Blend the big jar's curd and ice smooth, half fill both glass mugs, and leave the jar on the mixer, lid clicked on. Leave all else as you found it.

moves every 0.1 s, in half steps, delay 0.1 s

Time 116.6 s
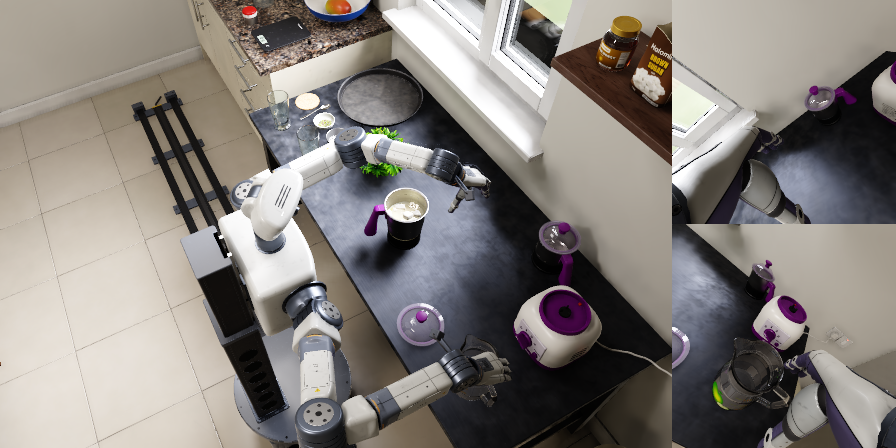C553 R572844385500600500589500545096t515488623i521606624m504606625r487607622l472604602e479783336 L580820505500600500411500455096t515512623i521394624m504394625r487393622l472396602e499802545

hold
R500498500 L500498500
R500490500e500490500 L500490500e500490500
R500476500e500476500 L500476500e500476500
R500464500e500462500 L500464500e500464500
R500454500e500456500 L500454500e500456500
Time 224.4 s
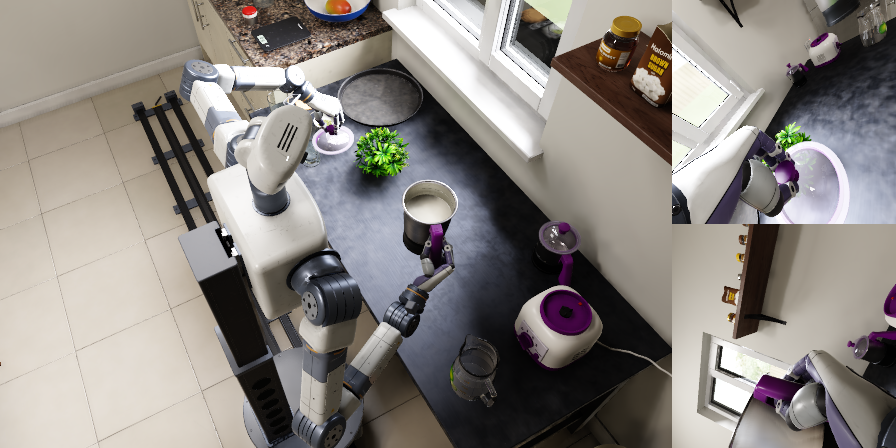C553 R544793467490454588600497509000t515540621i521554625m505545620r489546617l472549608e474827360 L472832604515599497404515522012t517474623i524442628m504451624r488453622l472451609e383753570

B504572558
Rr498512507l501499499 B508573559
B510573560
R500494500506500500500 B512569558
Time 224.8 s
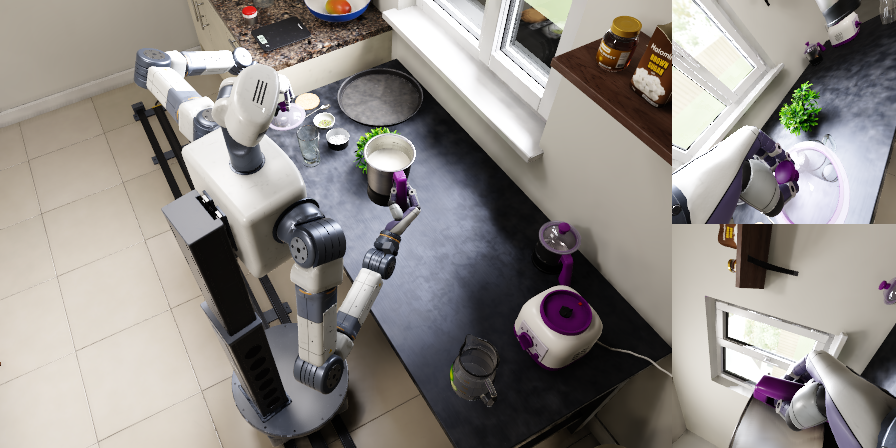C553 R526793506477454586597497524000t515540621i521554625m505545620r489546617l472548608e474827385 L435832631516599499402516507012t517474623i524442628m504451624r488453622l472451609e357753582

B515566555
B517561552
Rr498513507l502499500 B518556548
B518550544
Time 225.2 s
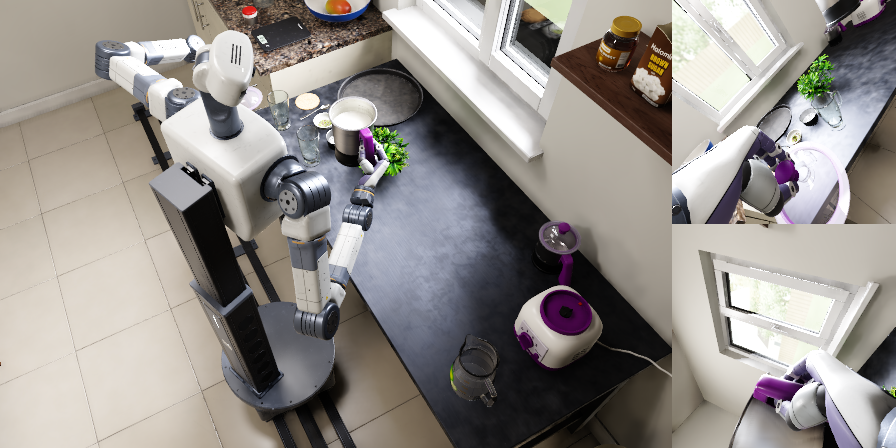C553 R505793546464455581592496539000t515540621i521554625m505545620r489547617l472548608e472827418 L395833655516599502402516491012t517474623i524442628m504451624r488453622l472451609e325753594

L500498497 B517542538
R500494497507500501500i497471484r498514508l501498499 Lt503462484i494532485m501507496 B515534532
B512526525
B509518518
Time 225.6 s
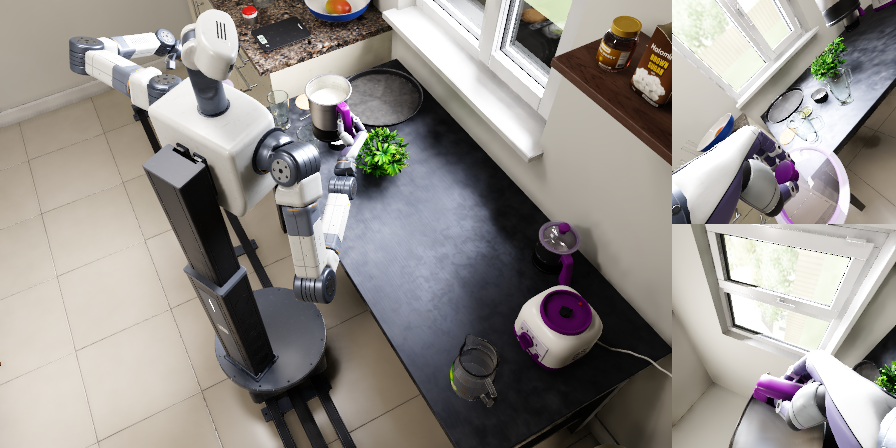C553 R489793574454454576587495549000t515540621i521554625m505545620r489546617l473548607e470827447 L367833669516599503403516480012t517474623i524442628m504451624r488453622l472451609e301753601

Lt504462484i494531485m500509495 B506510510
R501494493
Li494532485m501506497
Li494533484m502502499
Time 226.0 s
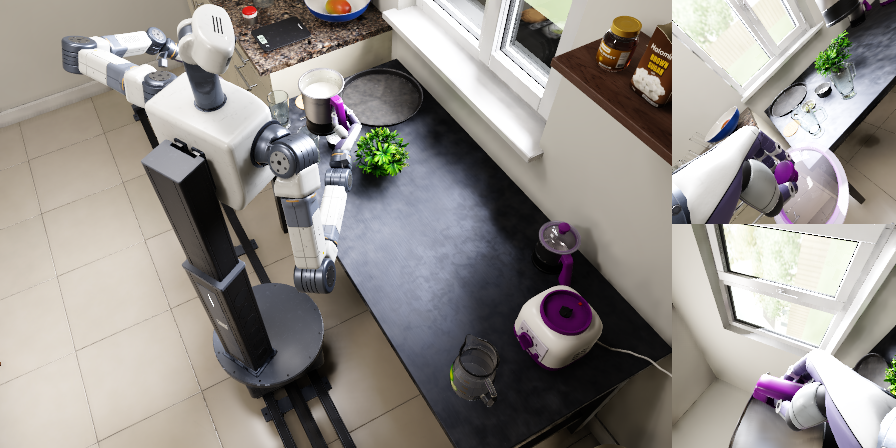C553 R487793578453454576586495551000t515540621i521554625m505545620r489546617l473548607e470827451 L363833671515599504404516479012t515474623i523442627m502452624r488453622l472451609e298753602

R497492497504500504500
Lm502506497
Li494532485m501508496
hold
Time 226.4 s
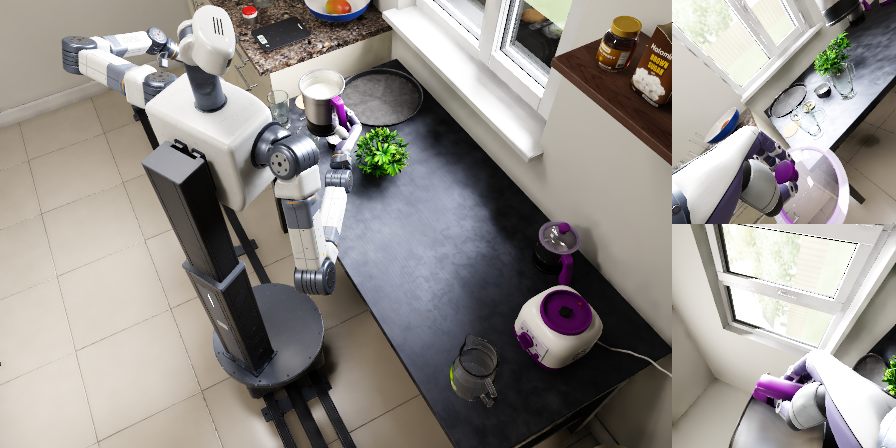C553 R487793577453455576586496551000t515540621i521554625m505545620r489546617l473548607e470827450 L364833670515599504404516479012t516473623i524442628m504450625r488453622l472451609e299753602

hold
R500492497506500506500 Li494533484m502506497
Lm502505498
R497494500
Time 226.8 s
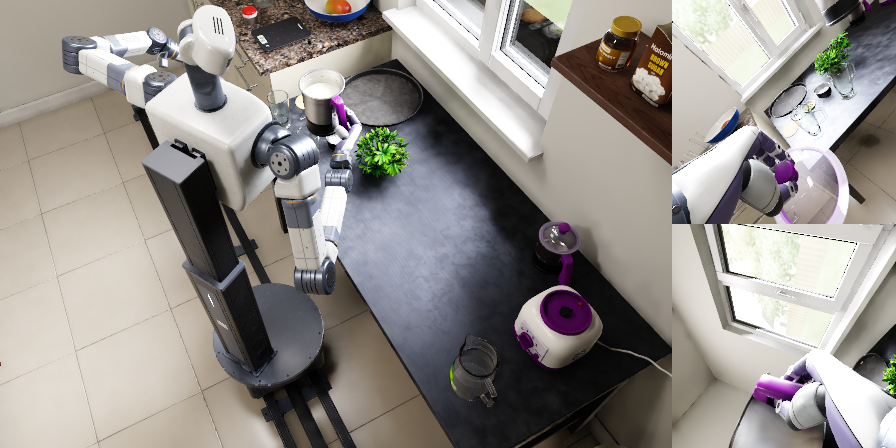C553 R488793577454454576586497551000t515540621i521554625m505545620r489546617l473548607e470827450 L364832670515599504404516479012t516473623i524442628m504451625r488453622l472451609e299753602

R496500501504500501500 Lm501508495
R494514500499502499500
R494530497491504494500
R490552496484508490500 Lt505463484i494532485m501509495
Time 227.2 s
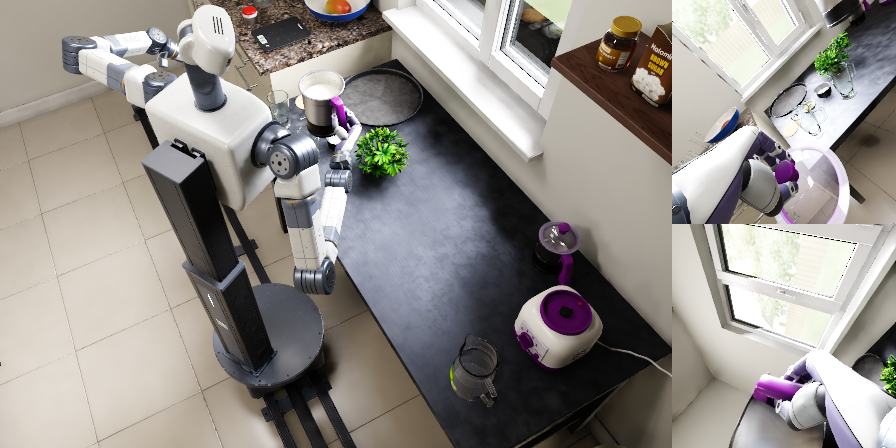C553 R487795577453457577586496550000t515540621i521554625m505545620r489546617l473548607e470827450 L363833671515599504404516479012t516474623i524442628m504451625r488453622l472451609e299753602

R489564497481510488500t504532485l500499500
R486568503480508486500
R486564509480506486500 Li494533484m500510494
R486556514481504488500
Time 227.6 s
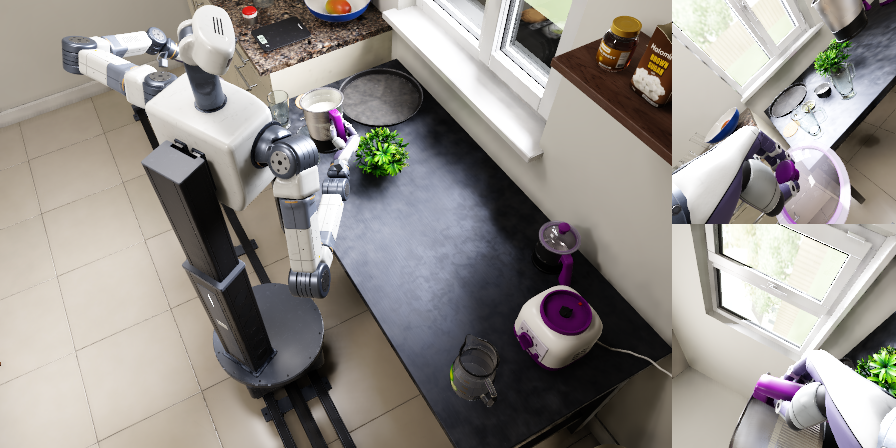C553 R485810578454477586589494546000t515539622i521554625m505545620r489546617l472548608e466825447 L363832670515599504404516479012t518474623i523442628m504451625r488453622l472451609e299753602

R486550517483502489500 Lm501508495
R483542520486500489500 Lm502503498
R483540520487500490500 Lm501505497
R485536519487500490500 Li494532485m500509495
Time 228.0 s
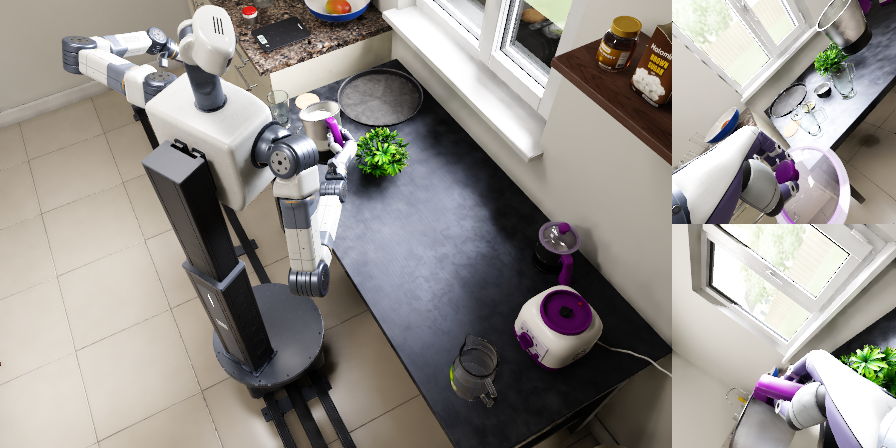C553 R482821582454493588589492546000t515539622i521554625m505545620r489547618l472548608e466826449 L364832670515599504404516479012t517474623i524442628m504451625r488453622l472451609e299753602

R487532516489500494500
R490522513491500494500 Li494533484m502504497
R494514509 Lm502502499
R497504503500500500500
